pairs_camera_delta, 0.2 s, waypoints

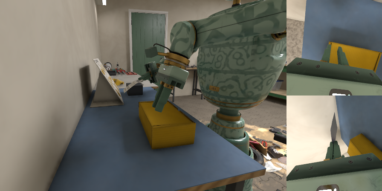R -9 -84 726, -64 46 -61, 34 89 32, 0. L 44 31 422, -36 92 18, -18 -26 95, 22. Base. Camera 278, -1 -96 -27

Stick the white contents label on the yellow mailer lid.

R: position x=+24 y=+12 z=-49 rotation rx=+0.0 ry=+0.1 rz=-0.1 grip=-1 | L: position x=+0 y=+0 z=+0 | base forward=+0 left=+0 turn_left=+0.0
